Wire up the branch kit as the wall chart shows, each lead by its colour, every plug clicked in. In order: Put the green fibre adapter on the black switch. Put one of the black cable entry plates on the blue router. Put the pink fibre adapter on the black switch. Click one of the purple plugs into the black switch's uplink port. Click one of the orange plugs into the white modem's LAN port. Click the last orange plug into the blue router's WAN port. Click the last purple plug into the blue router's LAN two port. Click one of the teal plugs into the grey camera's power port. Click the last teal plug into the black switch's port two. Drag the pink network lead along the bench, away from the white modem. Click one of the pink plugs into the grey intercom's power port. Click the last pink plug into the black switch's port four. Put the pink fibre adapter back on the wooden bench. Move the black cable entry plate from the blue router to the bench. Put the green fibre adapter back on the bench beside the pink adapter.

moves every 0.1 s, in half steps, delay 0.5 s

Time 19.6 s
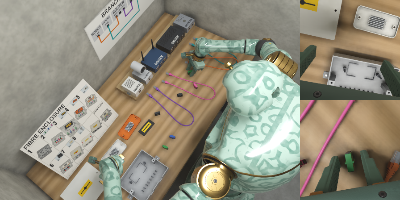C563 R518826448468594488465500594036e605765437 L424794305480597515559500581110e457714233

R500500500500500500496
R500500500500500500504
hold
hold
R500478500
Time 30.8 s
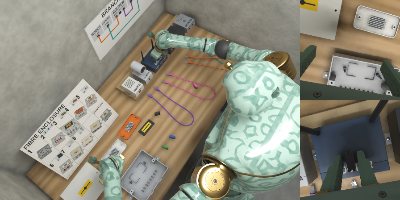C563 R471807464472594520558500581025e557758434 L424794305480597515559500581110e457714233

R544462469500510500503
R565476456500516500500
R575494446500518500500
R580502442500518500500
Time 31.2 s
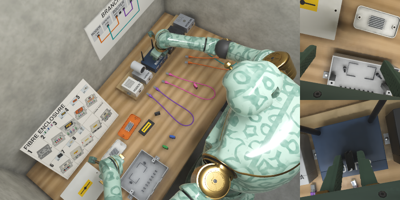C563 R471804464472594520558500581025e557757434 L424794305480597515559500581110e457714233

R583502440499520499504
R581502441499520499500
R581502441499520499500
R581502441499520499500
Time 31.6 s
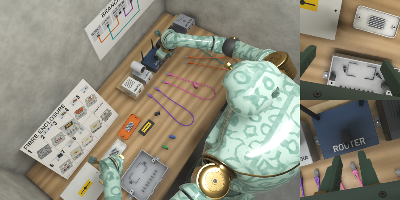C563 R481798456473594523565500576028e565759437 L424794305480597515559500581110e457714233

R583504442499518499504
R581510441499518499500
R577518445499518499500
R559542458499514499500
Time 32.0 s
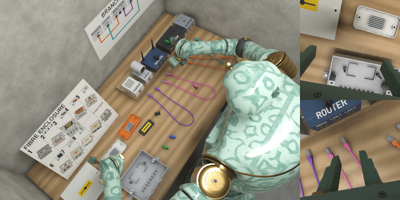C563 R499798444477594526575500566032e580763439 L424794305480597515559500581110e457714233

R538566471
R522562483499502499500
R513546491
R504524496
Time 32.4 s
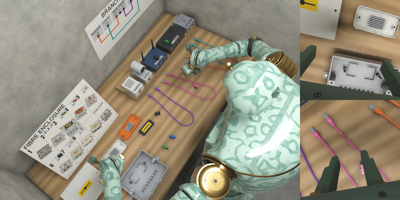C563 R516799431480594529583500555036e592764439 L424794305480597515559500581110e457714233

hold
R501500499
hold
hold
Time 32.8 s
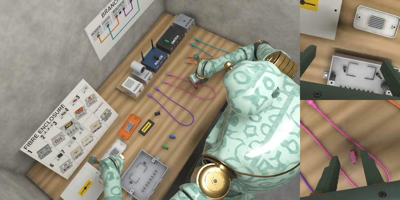C563 R524811426483594530586500551036e600767436 L424794305480597515559500581110e457714233

hold
R500516503500498500500
R500534503500496500500
R501544501500496500500
R501544501
R500538500500498500500
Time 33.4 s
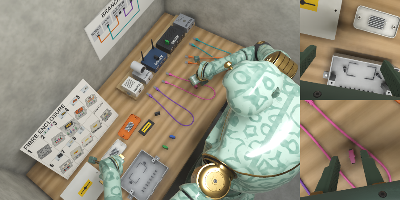C563 R524813426483594529586500551036e601768435 L424794305479597515559500581110e457714233

R500532500
R500518500
hold
hold
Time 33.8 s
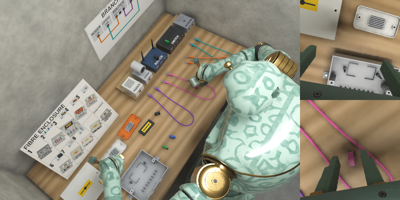C563 R524820426482594529585500553036e602769434 L424794305479597515559500581110e457714233

R501500499500500500474
hold
hold
R500498500500500500496
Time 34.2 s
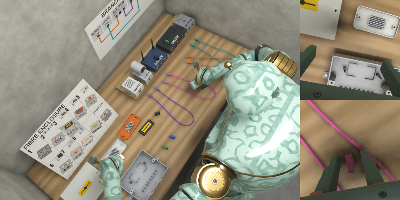C563 R524827426482594529584500554036e603771432 L424794305479597515559500581110e457714233

hold
R500498500499500501496
R500500500499500501504
hold
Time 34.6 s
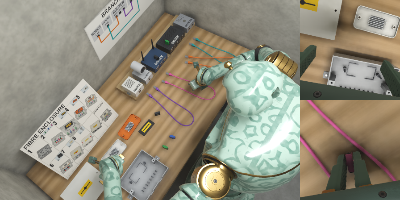C563 R524827426482594529584500554013e603771432 L424794305479597515559500581110e457714233

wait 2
R501478501
R500454503
R498436504
R498426507
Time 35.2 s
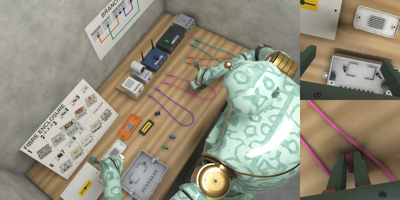C563 R524827426482594528584500554013e603771432 L424794305479597515559500581110e457714233

R498420507501500499500
R495420510
R489430526500498500500
R480442547500494500500
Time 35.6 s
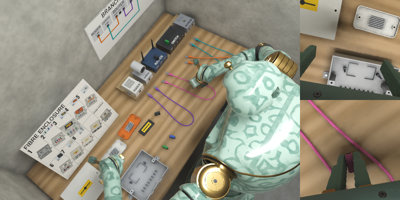C563 R524820427481594528584501554013e603769433 L424794305479597515559500581110e457714233

R470466572500490500500
R464488591500488500500
R460498600500486500500
R460500600501484501500
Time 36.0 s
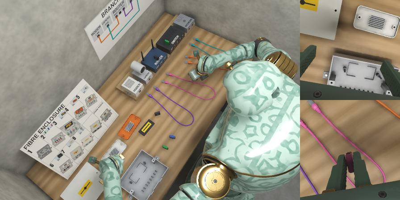C563 R523803429481594529584500554013e600765438 L424794305479597515559500581110e457714233

R459500601501484501500
R460500600503484500500
R459500601503484500500
R460502600501484501500
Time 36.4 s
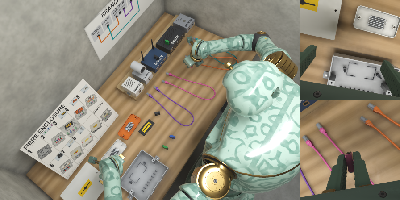C563 R516797445480594526580500560013e598759442 L424794305479597515559500581110e457714233

R460502600501484501500
R460502600503484500500
R459502598503484500500
R462510590503484500500
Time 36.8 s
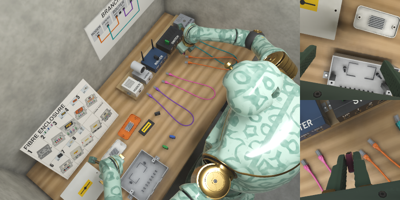C563 R507797467477594524572500570013e592758444 L424794305479597515559500581110e457714233

R477530558503490500500
R492548524
R500546506
R503532500
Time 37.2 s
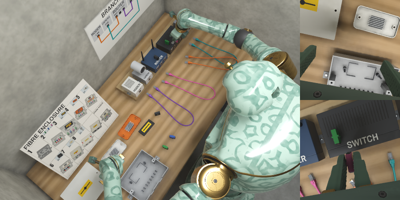C563 R498797489474594520563501578013e579754445 L424794305479597515559500581110e457714233

R501516499
hold
hold
hold
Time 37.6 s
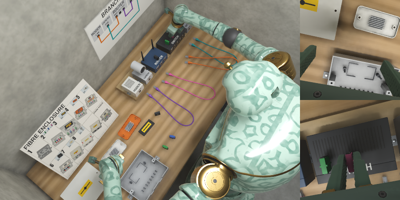C563 R494804499472594519558500581013e566750443 L424794305479597515559500581110e457714233

R501504499500500500515
hold
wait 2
R499488499
R499470499
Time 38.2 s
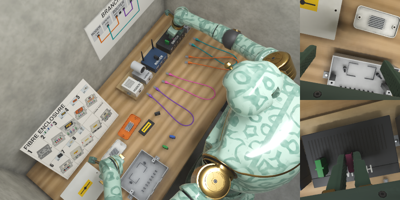C563 R494806499472594520558500581013e565751442 L424794305479597515559500581110e457714233

R497458484
R488458454501502501500
R482470425501504501500
R477486408500506503500
